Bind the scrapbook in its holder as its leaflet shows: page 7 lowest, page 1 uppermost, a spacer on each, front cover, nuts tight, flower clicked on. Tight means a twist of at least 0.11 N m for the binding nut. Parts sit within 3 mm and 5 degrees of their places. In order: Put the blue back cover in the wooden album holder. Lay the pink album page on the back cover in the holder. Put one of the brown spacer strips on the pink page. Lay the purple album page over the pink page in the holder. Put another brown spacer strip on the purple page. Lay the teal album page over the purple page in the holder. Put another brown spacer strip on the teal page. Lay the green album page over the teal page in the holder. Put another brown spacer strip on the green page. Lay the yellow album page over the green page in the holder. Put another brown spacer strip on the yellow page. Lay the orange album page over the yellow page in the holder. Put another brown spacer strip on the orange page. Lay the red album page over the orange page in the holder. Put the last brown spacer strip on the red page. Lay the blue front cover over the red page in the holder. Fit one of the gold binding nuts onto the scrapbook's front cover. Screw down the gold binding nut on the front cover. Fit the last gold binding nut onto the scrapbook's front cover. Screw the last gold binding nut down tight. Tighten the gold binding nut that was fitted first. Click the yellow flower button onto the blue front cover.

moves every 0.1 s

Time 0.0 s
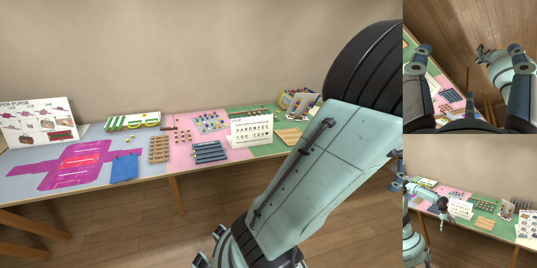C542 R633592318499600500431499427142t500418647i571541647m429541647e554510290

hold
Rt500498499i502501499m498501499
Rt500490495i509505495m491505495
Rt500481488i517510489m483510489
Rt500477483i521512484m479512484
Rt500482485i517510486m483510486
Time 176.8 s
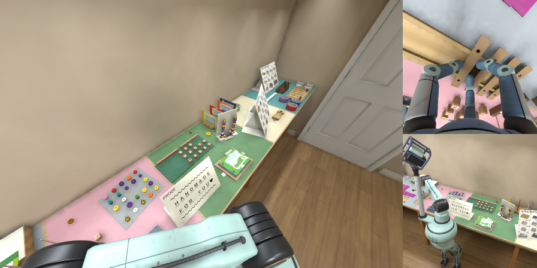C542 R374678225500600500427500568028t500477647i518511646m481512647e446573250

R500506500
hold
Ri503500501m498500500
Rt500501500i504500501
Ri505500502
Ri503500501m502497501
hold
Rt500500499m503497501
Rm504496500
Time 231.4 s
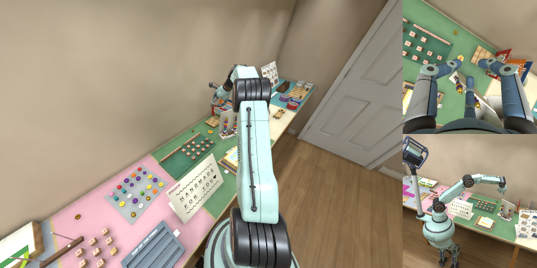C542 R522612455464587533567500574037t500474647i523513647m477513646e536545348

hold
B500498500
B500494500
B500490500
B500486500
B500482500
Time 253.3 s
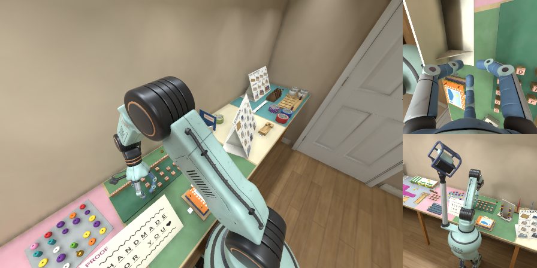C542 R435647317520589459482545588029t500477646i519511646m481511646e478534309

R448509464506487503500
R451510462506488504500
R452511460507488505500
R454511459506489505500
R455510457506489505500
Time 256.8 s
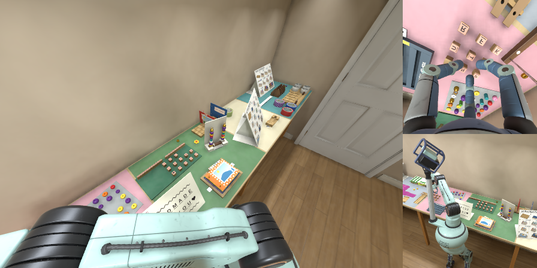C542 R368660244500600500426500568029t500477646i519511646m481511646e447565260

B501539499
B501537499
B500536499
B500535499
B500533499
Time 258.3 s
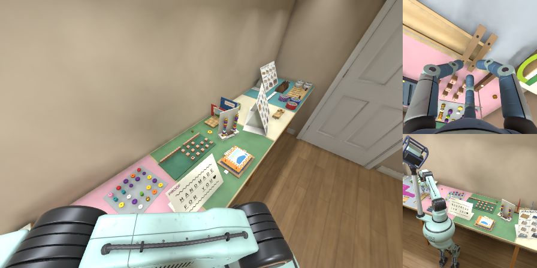C542 R368660244500600500426500568029t500477646i519511646m481511646e447565261

hold
R499505499
R498511496500499500500
R497518495
R497522494
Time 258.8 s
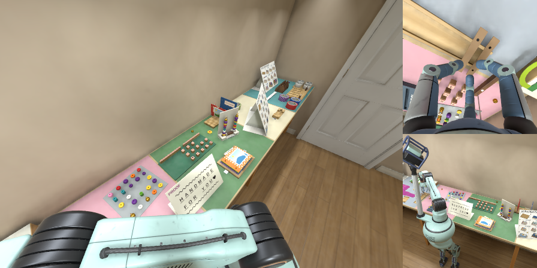C542 R368665243500600500426500567029t500477646i519511646m481511646e446568260

R497520495
R498514496
R499507498500501501500
hold
hold
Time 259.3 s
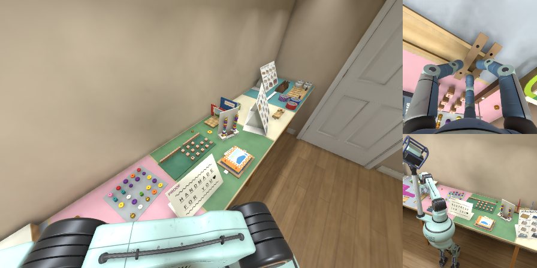C542 R367671241500600500426500568029t500477646i519511646m481511646e444573258

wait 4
R499500500
hold
hold
hold
R500505499
R500509499
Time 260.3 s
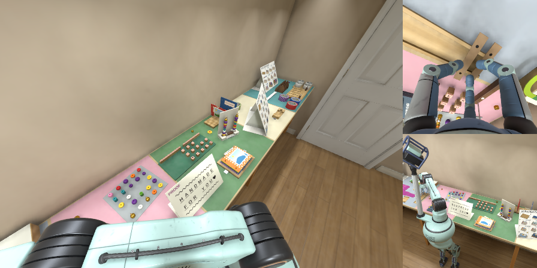C542 R366672241500600500426500568029t500477646i519511646m481511646e444574258

R500512499500499500500
R499511500
R500511500
R500509500
R500507500
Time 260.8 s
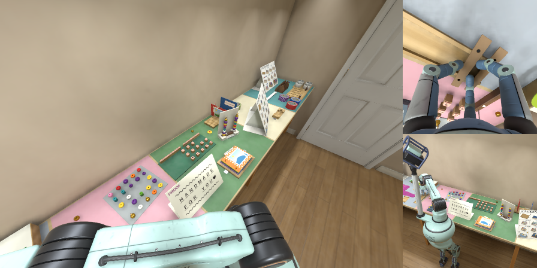C542 R367678241500600500426500567029t500477646i519511646m481511646e443578258

R500505500
R500505500
R500504500500500499500t500501500i502501501
R500502500i503501502m499500501
Ri504501502
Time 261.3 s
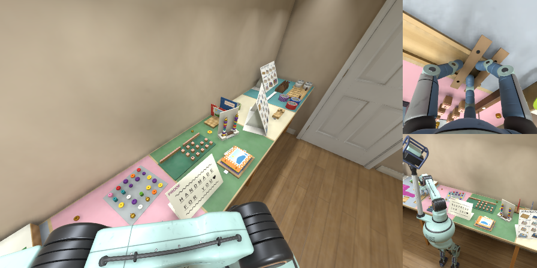C542 R366679241500600500426500567028t500477647i517511645m481511646e443579258

Ri499498502m503498501
Rt500501500i498498501
Rt500500499i497497501m504497500
Ri496496500m499500500
Rt500501500i495496500
Rt500503499i498498498m504498498
Rt500504499i499498498
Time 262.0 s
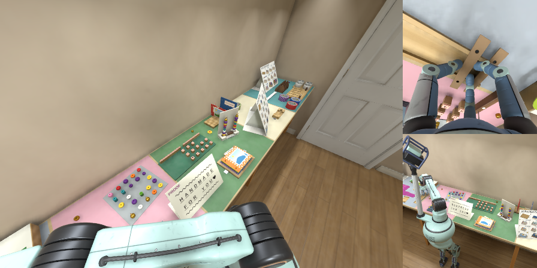C542 R366679241500600500426500567024t500476647i513509647m483510647e443579258

hold
R500500500t500502500m501498500
R500496500
R501490500
R503481503500500499500
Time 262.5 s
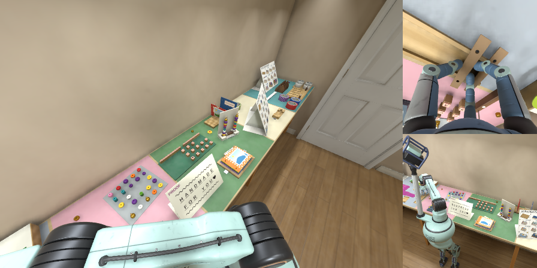C542 R367677241500600500426500567023t500476647i514509646m485509647e443577258

R508474508500500498500
R518471518501501495500
R528471527502501492500
R534472535502502490500
R538473540502503489500
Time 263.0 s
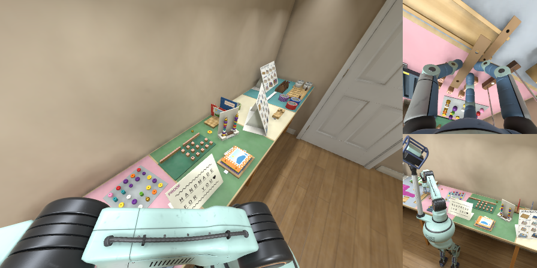C542 R378662252510599502427506568023t500476647i514509646m485509647e448561264

R539475543501504490500
R538476544501504491500
R538478547500506491500
R537480548500507492500
R536482550500508493500
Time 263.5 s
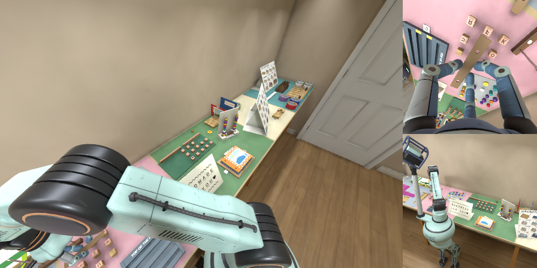C542 R397651273524597501435515574023t500476647i514509646m485509647e458545278

R534484551500509494500
R534487553499510495500
R534490554499511497500
R533492555500512498500
R532493555500512499500
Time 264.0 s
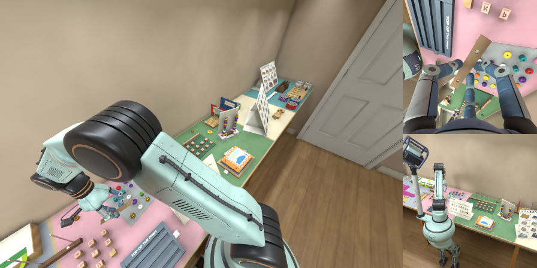C542 R417643304530595493453521586023t500476647i514509646m485509647e469535293

R531495554500513501500
R531497555500514502500
R533499556501514502500
R534500556501514502500
R534502553502514503500
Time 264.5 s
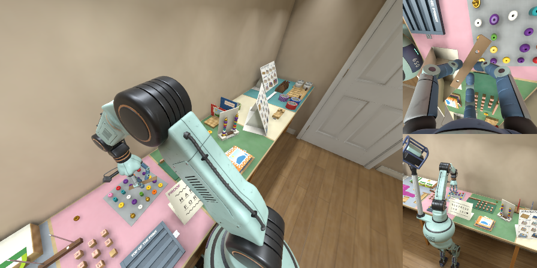C542 R434642333524596486475520595023t500476647i514509646m485509647e480531307

R535503553503514504500
R537503552503514504500
R539503550503514503500
R541504548504514503500
R544505546505514503500
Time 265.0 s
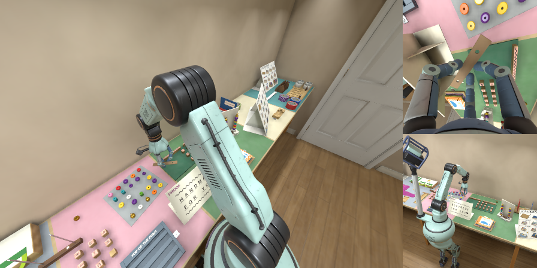C542 R452643358514598485498516599023t500476647i514509646m485509647e492529318

R546505542505514503500
R548505541505514503500
R550506538505513503500
R553506535505513502500
R555506529505513502500
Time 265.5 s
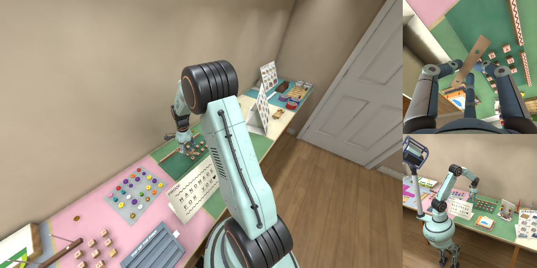C542 R477647381504599490523509597023t500476647i514509646m485509647e505529327

R558507525505513501500
R560507520505513501500
R560507515504513500500
R560508508504512500500
R561509501503512500500
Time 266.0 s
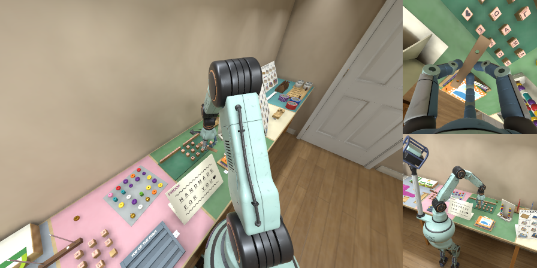C542 R512651392499600498548502588023t500476647i514509646m485509647e519528331

R561509493502512499500
R559510485502511499500
R553511476501510499500
R546513471499509499500
R533517474498507499500
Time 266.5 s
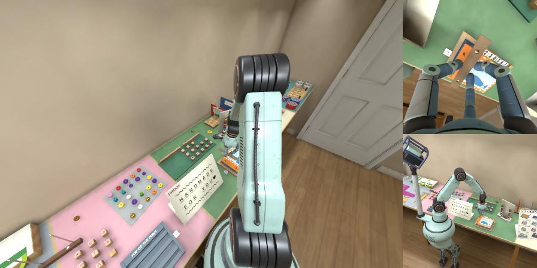C542 R540656385499600501563500577023t500476647i514509646m485509647e532526330

R520519482498504499500
R509517491499502499500
R503513497
R500507499
hold
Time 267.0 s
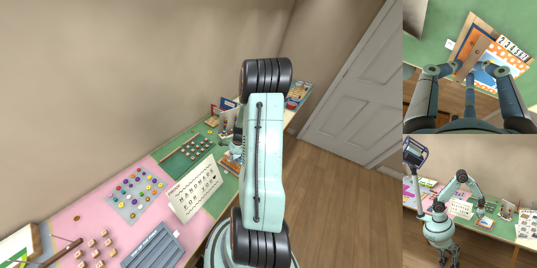C542 R548664378500600499568501574023t500476647i514509646m485509647e536529333

hold
R498501498
R496502497500501500500
R495503496
R495504496500501500500
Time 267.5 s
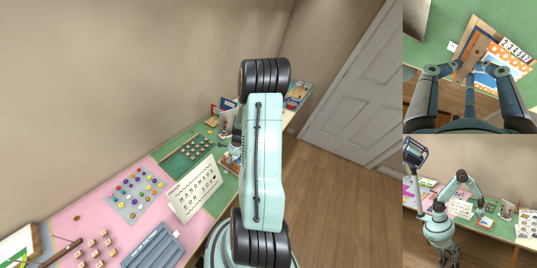C542 R546665377500600499568501573023t500476647i514509646m485509647e535529333

R497505497
R499505499
R500505500
R500505500
R500504500
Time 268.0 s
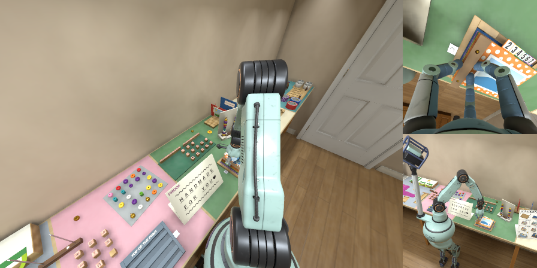C542 R546668376500600499569501573023t500476647i514509646m485509647e535530335

R500502500
R500501500
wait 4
R500501500
R500502501
R500503501
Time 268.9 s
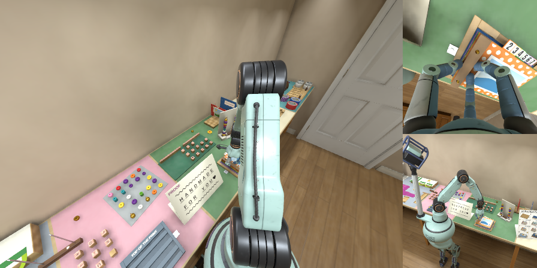C542 R546669376500600499569501573023t500476647i514509646m485509647e535531336

R500503500
R500503500
hold
hold
hold
Rt500502499i500499500m500499500
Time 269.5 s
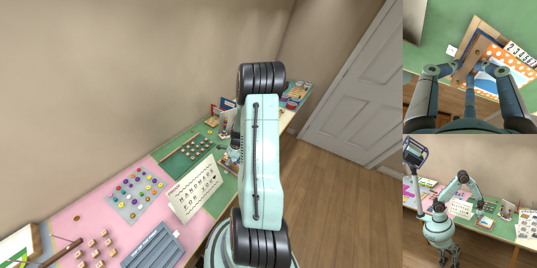C542 R546670377500600499569501573023t500476647i514509646m485509646e535531336

Rt500499500i499500500m500499500
Rt500498500i502501500m498501500
Rt500496500i504502500m496502500
Rt500495500i508504500m492504500
Rt500499499m492504500
